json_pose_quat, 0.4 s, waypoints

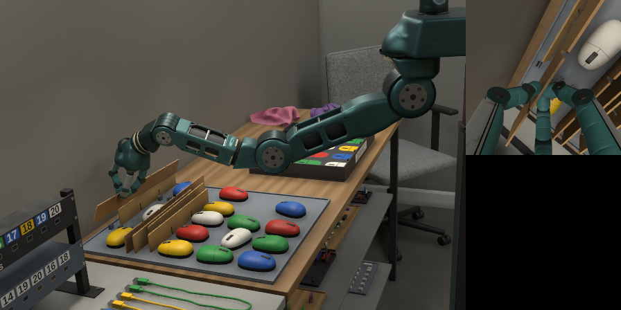R 799 -55 116, 37 -13 -92, -87 31 -39, 0, tips 0 -11 152, 5 3 151, -5 3 151. Base. Camera 345 1374 701, 10 -94 -32, -99 -8 -7
{"arm": {"position": [0.799, -0.055, 0.116], "rotation": [0.117, -0.565, 0.800, -0.163], "gripper": 0.000, "thumb": [0.000, -0.011, 0.152], "index": [0.005, 0.003, 0.151], "middle": [-0.005, 0.003, 0.151]}, "base": [0.000, 0.000, 0.000]}

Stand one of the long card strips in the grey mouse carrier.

{"arm": {"position": [0.778, -0.044, 0.165], "rotation": [0.106, -0.415, 0.897, -0.110], "gripper": 0.018, "thumb": [0.000, 0.011, 0.139], "index": [-0.018, -0.010, 0.132], "middle": [0.018, -0.011, 0.131]}, "base": [0.000, 0.000, -0.001]}
